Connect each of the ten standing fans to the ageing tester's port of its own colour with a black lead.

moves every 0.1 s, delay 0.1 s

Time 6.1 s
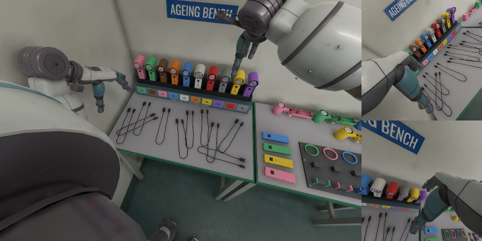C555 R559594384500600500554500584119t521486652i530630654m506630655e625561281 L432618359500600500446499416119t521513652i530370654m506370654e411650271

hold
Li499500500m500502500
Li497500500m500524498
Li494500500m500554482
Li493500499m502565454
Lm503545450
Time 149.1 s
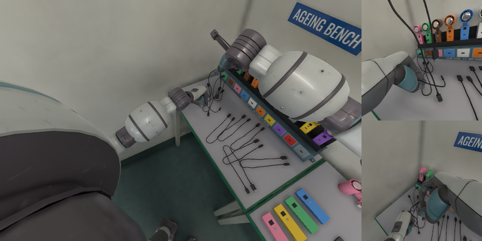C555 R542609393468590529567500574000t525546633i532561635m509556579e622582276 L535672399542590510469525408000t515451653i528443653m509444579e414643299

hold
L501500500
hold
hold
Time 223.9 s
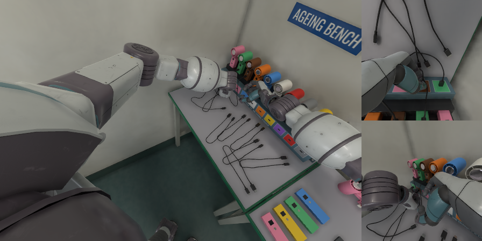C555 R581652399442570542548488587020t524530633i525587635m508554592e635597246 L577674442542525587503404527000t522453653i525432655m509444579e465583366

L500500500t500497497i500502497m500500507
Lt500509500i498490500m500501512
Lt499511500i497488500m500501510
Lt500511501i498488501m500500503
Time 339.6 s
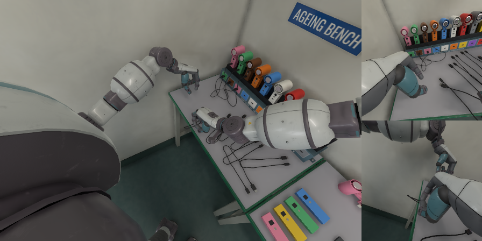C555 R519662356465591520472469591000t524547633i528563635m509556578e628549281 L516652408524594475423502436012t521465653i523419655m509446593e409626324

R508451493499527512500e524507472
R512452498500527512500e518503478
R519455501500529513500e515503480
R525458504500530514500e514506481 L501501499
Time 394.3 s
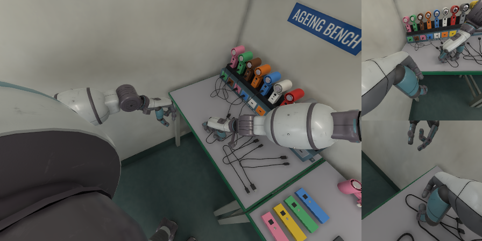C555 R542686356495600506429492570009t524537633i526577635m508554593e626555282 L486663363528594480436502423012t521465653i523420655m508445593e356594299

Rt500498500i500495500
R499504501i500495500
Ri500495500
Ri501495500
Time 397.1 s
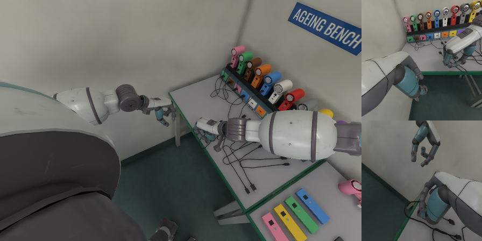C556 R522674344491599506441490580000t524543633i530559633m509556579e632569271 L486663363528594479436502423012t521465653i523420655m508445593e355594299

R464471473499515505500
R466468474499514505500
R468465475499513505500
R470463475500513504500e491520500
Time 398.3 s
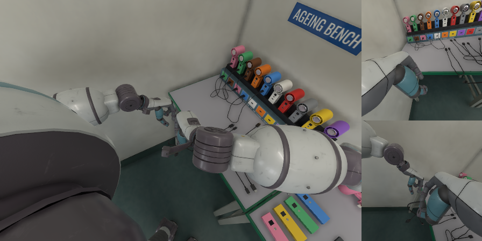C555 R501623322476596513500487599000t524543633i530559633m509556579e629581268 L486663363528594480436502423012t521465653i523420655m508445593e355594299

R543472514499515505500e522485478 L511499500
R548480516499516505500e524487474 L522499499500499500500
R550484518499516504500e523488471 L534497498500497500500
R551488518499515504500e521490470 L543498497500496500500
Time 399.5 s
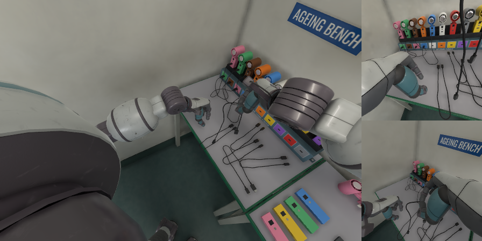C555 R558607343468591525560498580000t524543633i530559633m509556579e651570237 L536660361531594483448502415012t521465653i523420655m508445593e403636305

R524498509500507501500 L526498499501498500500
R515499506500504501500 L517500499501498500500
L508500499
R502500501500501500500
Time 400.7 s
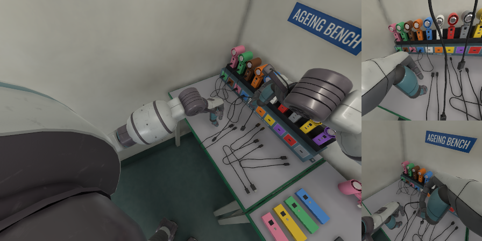C555 R567606347469591528567500575000t524543633i530559633m509556579e652570234 L546659361531594485450502413012t521465653i523420655m508445593e413640305

hold
hold
hold
hold
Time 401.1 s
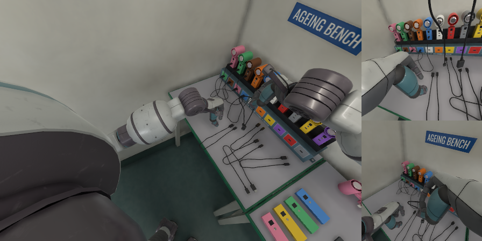C555 R567606347469591528567500575000t524543633i530559633m509556579e652570234 L546659361531594485450502413012t521465653i523420655m508445593e413640305

hold
hold
hold
hold
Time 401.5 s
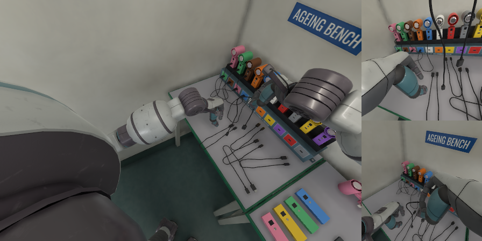C555 R567606347469591528567500575000t524543633i530559633m509556579e652570234 L546659361531594485450502413012t521465653i523420655m508445593e413640305

hold
hold
hold
hold
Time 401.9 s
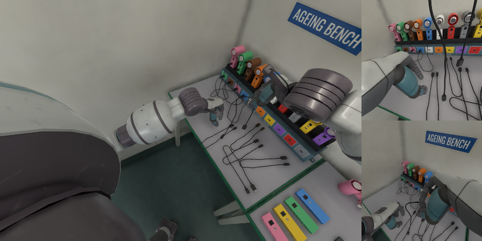C555 R567606347469591528567500575000t524543633i530559633m509556579e652570234 L546659361531594485450502413012t521465653i523420655m508445593e413640305

hold
hold
hold
hold
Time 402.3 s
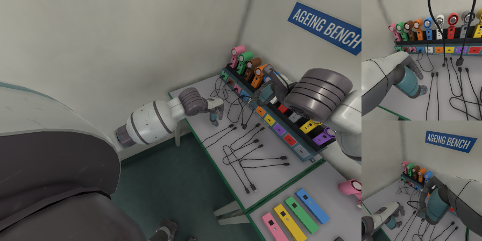C555 R567606347469591528567500575000t524543633i530559633m509556579e652570234 L546659361531594485450502413012t521465653i523420655m508445593e413640305

hold
hold
hold
hold
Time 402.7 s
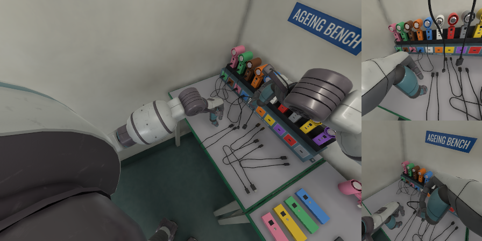C555 R567606347469591528567500575000t524543633i530559633m509556579e652570234 L546659361531594485450502413012t521465653i523420655m508445593e413640305

hold
hold
hold
hold
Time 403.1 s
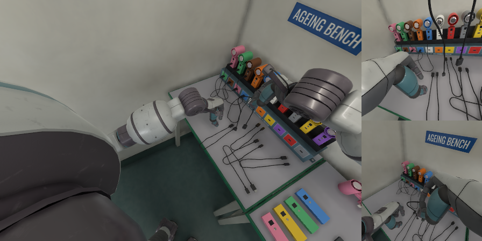C555 R567606347469591528567500575000t524543633i530559633m509556579e652570234 L546659361531594485450502413012t521465653i523420655m508445593e413640305

hold
hold
hold
hold
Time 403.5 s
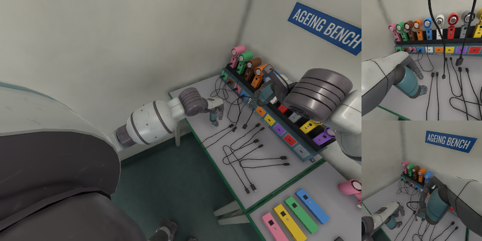C555 R567606347469591528567500575000t524543633i530559633m509556579e652570234 L546659361531594485450502413012t521465653i523420655m508445593e413640305

hold
hold
hold
hold
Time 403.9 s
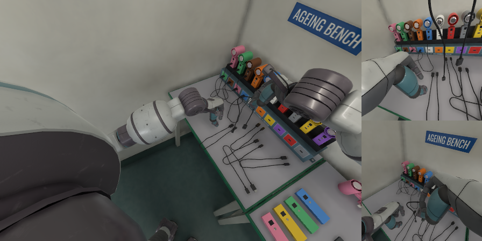C555 R567606347469591528567500575000t524543633i530559633m509556579e652570234 L546659361531594485450502413012t521465653i523420655m508445593e413640305

hold
hold
hold
hold
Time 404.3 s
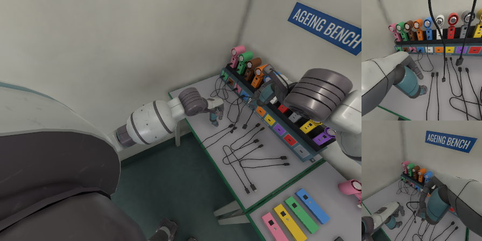C555 R567606347469591528567500575000t524543633i530559633m509556579e652570234 L546659361531594485450502413012t521465653i523420655m508445593e413640305

hold
hold
hold
hold
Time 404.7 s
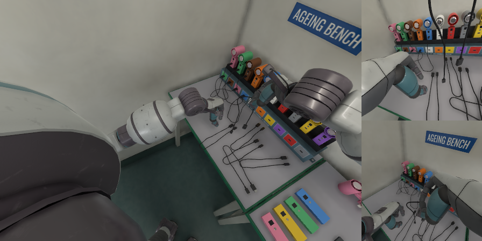C555 R567606347469591528567500575000t524543633i530559633m509556579e652570234 L546659361531594485450502413012t521465653i523420655m508445593e413640305

hold
hold
hold
hold
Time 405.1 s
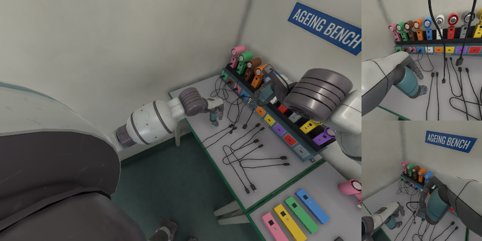C555 R567606347469591528567500575000t524543633i530559633m509556579e652570234 L546659361531594485450502413012t521465653i523420655m508445593e413640305

L503498495500498499500
L508497490500495499500
R500500499 L514496484500493499500
L518497481501491499500
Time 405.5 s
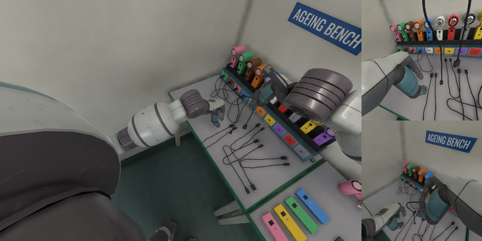C556 R567606347469591528567500575000t524543633i530559633m509556579e652570234 L549658357533593486455503411012t521465653i523420655m508445593e417643302

L522502480501492499500
L525509481501494499500
L523513486
L517515491
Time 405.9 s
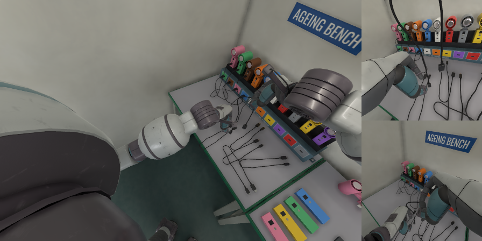C555 R567606347469591528567500575000t524543633i530559633m509556579e652570234 L559661351535593490463504407012t521465653i523420655m508445593e427649294

L511513495
L506510496
L501505494500500500500
L497502493
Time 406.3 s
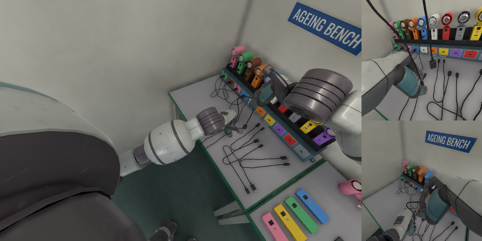C556 R567606347469591528567500575000t524543633i530559633m509556579e652570234 L562665348535593490463504407012t521465653i523420655m508445593e429651291

L496501493
L496501494
hold
hold
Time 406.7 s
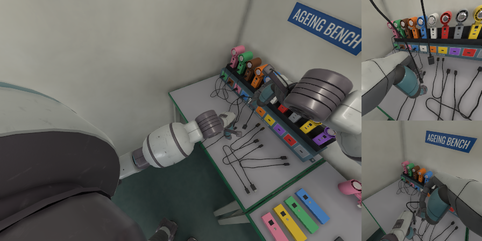C555 R567606347469591528567500575000t524543633i530559633m509556579e652570234 L560665346535593490463504407012t521465653i523420655m508445593e427651290

hold
L500500500
hold
L500500501t500497500i500503500
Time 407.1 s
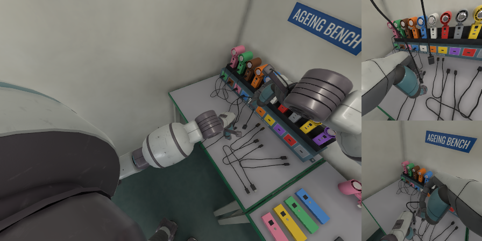C555 R567606347469591528567500575000t524543633i530559633m509556579e652570234 L560665346535593490463504407012t521465653i523420655m508445593e427651290

L500500503499501500500t500495500i500504500
L500500504i500504500
L500499505499501500500t500496500i501505500
L501500505498501500500t500496500i501505500
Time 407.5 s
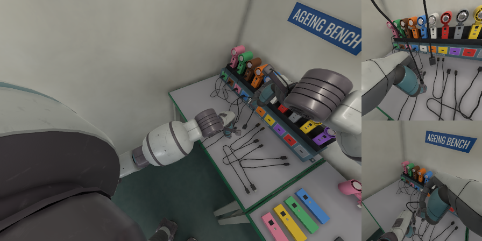C555 R567606347469591528567500575000t524543633i530559633m509556579e652570234 L560665347535593489462503407004t521460653i524425655m508445593e427650291

L501500505t500496500i501505500
L500500504499501500500t500496500i500504500
Lt500496500i500505500
Lt500496500i500505500
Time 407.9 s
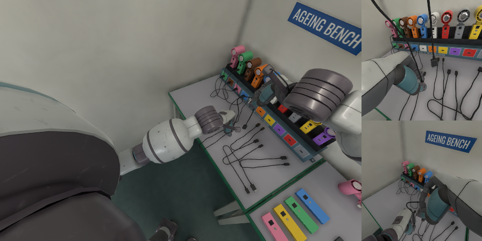C555 R567606347469591528567500575000t524543633i530559633m509556579e652570234 L560665349535593487461502408000t522455653i524430655m508445593e427650293

Lt500497499i500503499
Lt501491497i502508497m501500497
Lt502485494i503514494m501501496
Lt502485495i503515494m500500496
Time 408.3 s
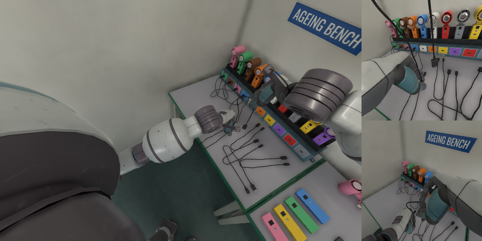C555 R567606347469591528567500575000t524543633i530559633m509556579e652570234 L560665349535593487461502408000t522453653i525431655m509446590e427650293

R503502498 L501499501502502501500t501484495i502516494m500500496
R509505494 L504496502506507505500m500500496
R517509490501500501500 L507492504510512509500m500500496e503488531
R523512487502501502500 L510489505513517512500t502485495m500500496e506484540
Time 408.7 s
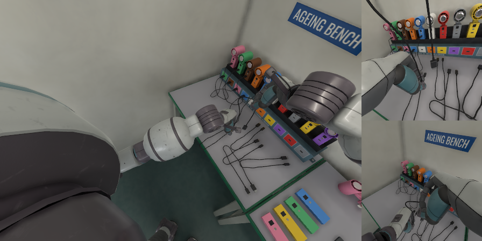C556 R571608345469591529567499575000t524543633i530559633m509556579e653570229 L562664350528596491453506412000t521453653i525431655m509446585e428648299

R526515485502501503500 L512487506516521515500
R526516484502501503500 L513487506519525517500m500500496
R527516485502501503500e507500460 L514485507520526518500
R527517486503501502500e505498461 L513486507520526518500
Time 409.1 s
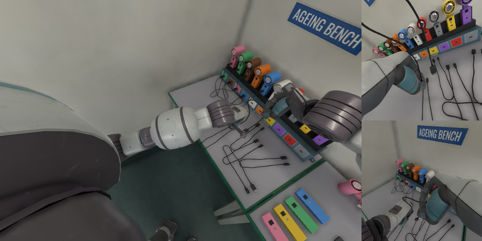C555 R581614339466589531568500574000t524543633i530559633m509556579e656571213 L565658353505599511425512435000t521453653i525431655m509445580e433639317

R527518487503501502500 L513487507520527518500m500499498
R527518488503501503500 L512488507520527518500
R526520489503501503500 L513490506520526518500
R526521490503501503500 L513491506520526518500
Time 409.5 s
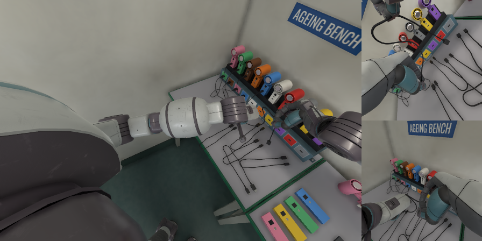C555 R591621335463586535569500573000t524543633i530559633m509556579e657571202 L570654357491593537406505465000t521453653i525431655m509444578e438632330

R526522492503501503500 L513492507520526519500
R526523495503501503500 L512493507520526519500
R524525498504501504500e498502482 L512494507520526518500
R522526501504501504500e498504487 L511495508520527518500
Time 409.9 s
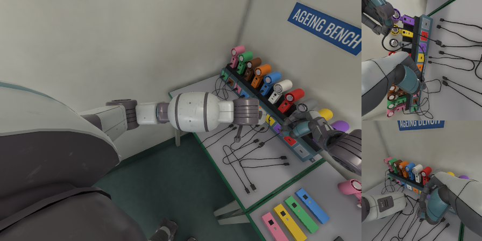C555 R602631333460582539570500572000t524543633i530559633m509556579e656573189 L575650362489571569402481504000t521453653i525431655m509444578e446619344

R520527505504502504500e497508492 L511496508520527518500
R517528509504502504500 L511497508520526518500
R514527514505502504500 L512499509520526518500
R510528517504501504500 L512502510520526519500e511473520
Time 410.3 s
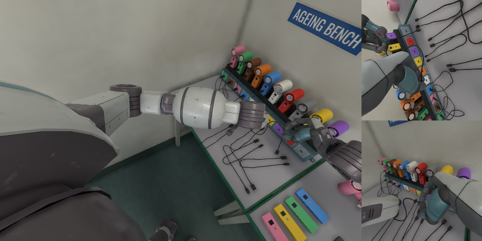C555 R609642337456578545571500570000t524543633i530559633m509556579e655577188 L581648366503547588417452528000t521453653i525431655m509444578e450609352

R506526521504501504500 L513503511520526519500e510472519
R503523523504502503500 L513504511520526519500
R500519522504502503500 L513506512520526518500
R498516519 L513506512519526518500
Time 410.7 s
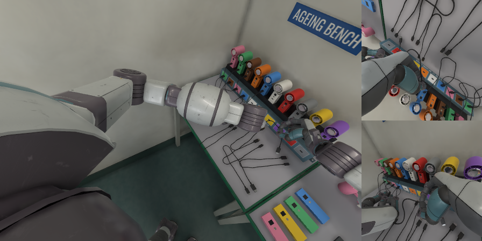C556 R610652345452573549572500569000t524543633i530559633m509556579e652586193 L587648370528524593446423535000t521453653i525431655m509444578e454598359

R498511515502501501500 L514506513520526519500
R498507511 L517505515520527519500
R499505506501501501500 L522508517518525518500
L529508521516521515500
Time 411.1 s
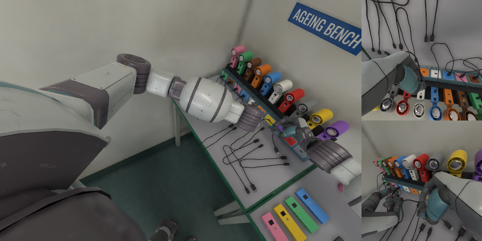C555 R610655350452571551573500569000t524543633i530559633m509556579e650590197 L595650376556510582481405524000t521453653i525431655m509444578e459588364

L534508521511515510500t504485495
L534507519505507505500t502485495
R500501500 L529504515501502502500e527494499
L521502510
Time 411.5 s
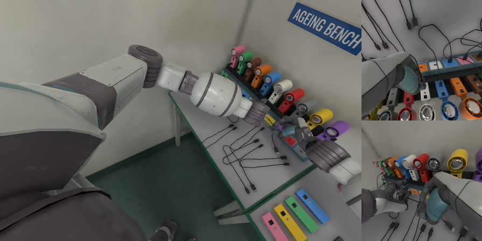C555 R609655350452571551573500568000t524543633i530559633m509556579e650591197 L609653384566507574493402516000t521453653i525431655m509444578e471584365

L512501506
L505500502
hold
hold
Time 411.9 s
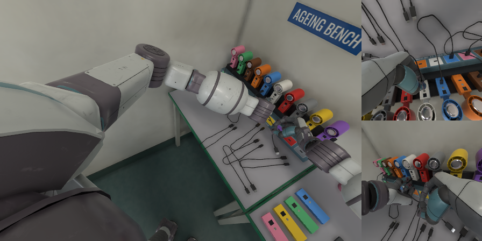C555 R609655350452571551573500568000t524543633i530559633m509556579e650591197 L612653385566507574493402516000t521453653i525431655m509444578e474583364

hold
hold
hold
hold
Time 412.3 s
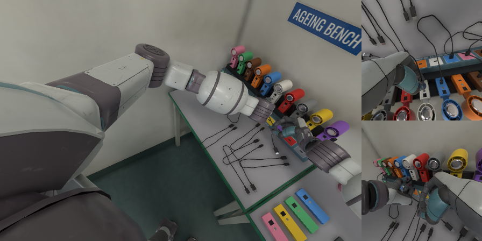C555 R609655350452571551573500569000t524543633i530559633m509556579e650591197 L612653385566507574493402516000t521453653i525431655m509444578e474583364

hold
hold
hold
hold
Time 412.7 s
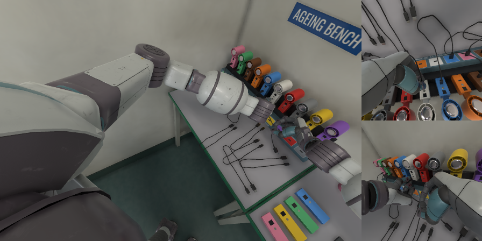C555 R609655350452571551573500569000t524543633i530559633m509556579e650591197 L612653385566507574493402516000t521453653i525431655m509444578e474583364

hold
hold
hold
hold
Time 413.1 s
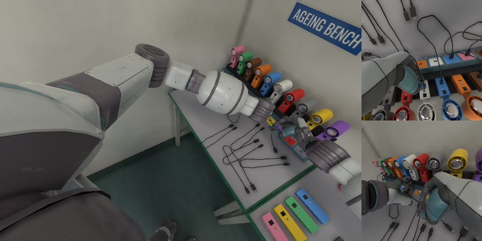C555 R609655350452571551573500569000t524543633i530559633m509556579e650591197 L612653385566507574493402516000t521453653i525431655m509444578e474583364

hold
hold
hold
hold
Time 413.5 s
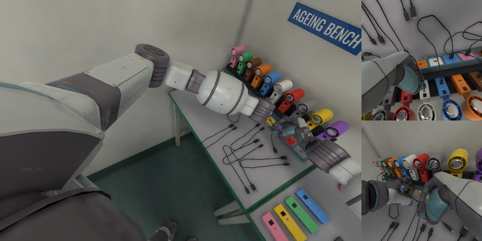C555 R609655350452571551573500569000t524543633i530559633m509556579e650591197 L612653385566507574493402516000t521453653i525431655m509444578e474583364

hold
hold
hold
hold
L502500501498500500500
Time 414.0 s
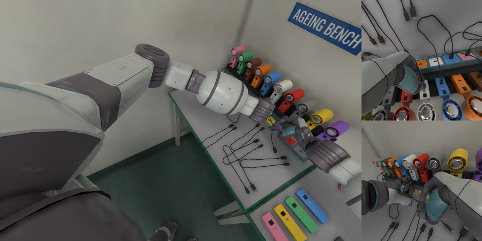C555 R609655350452571551573500569000t524543633i530559633m509556579e650591197 L612653385566507574493402516000t521453653i525431655m509444578e474583364

L503499502497500500500
L504498502497500500500
L504499501498500500500
R500500500 L504500501
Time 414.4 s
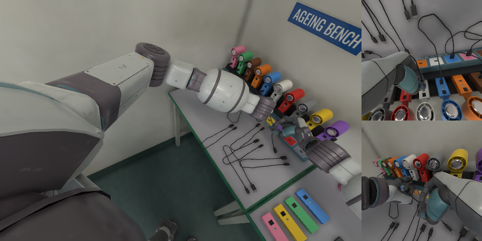C555 R609655350452571551573500568000t524543633i530559633m509556579e650591197 L613653386566510574493402520000t521453653i525431655m509444578e475582364

L503500502
L503500502
L503500502
L503500501
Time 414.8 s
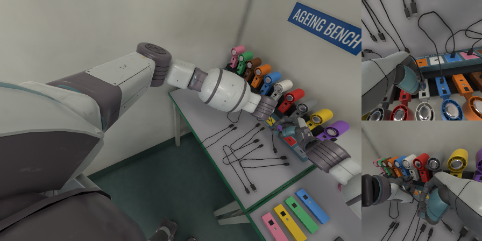C555 R609655350452571551573500569000t524543633i530559633m509556579e650591197 L615653386566510574493402520000t521453653i525431655m509444578e476582364

L503499502
L503499502
L503500502
hold
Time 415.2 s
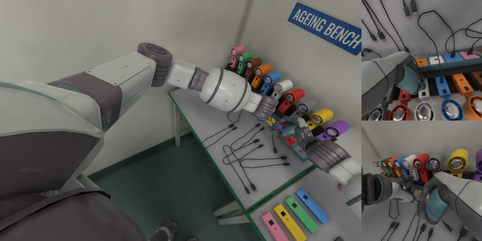C555 R610655350452571551573500569000t524543633i530559633m509556579e650591197 L615653387566510574493402520000t521453653i525431655m509444578e477582364

L503500501
hold
hold
hold
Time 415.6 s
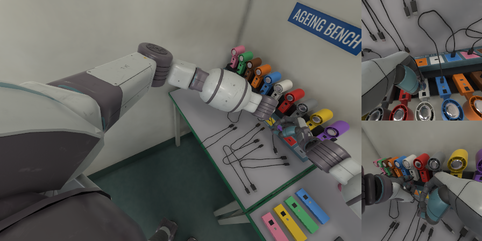C555 R610655350452571551573500569000t524543633i530559633m509556579e650591197 L615653387566510574493402520000t521453653i525431655m509444578e477582364

L503500502503500501500t502482493i503519492
L503500502504500502500t503477491i505524490
L504499502499500499500t503476490i505525489
L503498502493500496500
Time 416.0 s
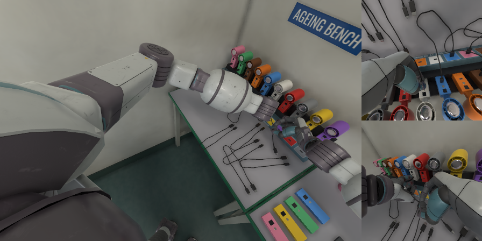C555 R609655350452571551573500568000t524543633i530559633m509556579e650591197 L615653387566510575494402518000t521453653i524432655m509444578e478582364

L503499503498500498500
L503500503505500502500
L504500501502500501500
L504499502495500498500
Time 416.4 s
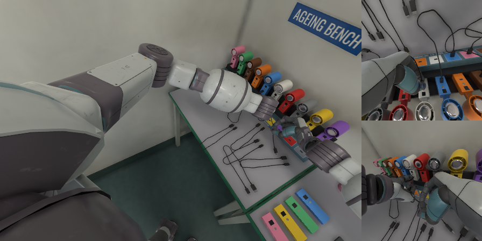C555 R609655350452571551573500569000t524543633i530559633m509556579e650591197 L616653387566510575493402519000t521452652i525432655m509444578e478583364

L504499502498500499500
L504500503505500502500
L505500502502500501500
L504499503496500497500
